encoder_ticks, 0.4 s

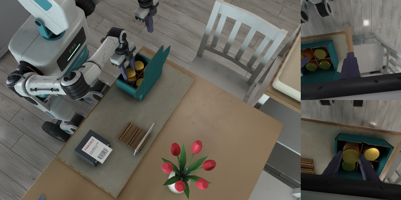R joints 119 -5 -99 94 -73 80 -79, 373 96 118, 20 -2 -98, 10 99 0, 53. L joints 126 74 -96 122 -73 102 -137, 370 324 187, 17 -2 -98, 10 99 0, 0. Torso joints 203. Base. Camera 767 -545 1428, -16 38 -91, 89 45 3
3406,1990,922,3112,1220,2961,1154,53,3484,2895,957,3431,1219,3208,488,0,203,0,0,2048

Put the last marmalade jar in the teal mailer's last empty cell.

3374,1982,889,3133,1183,2925,1179,68,3484,2896,957,3432,1219,3208,488,0,203,0,0,2048
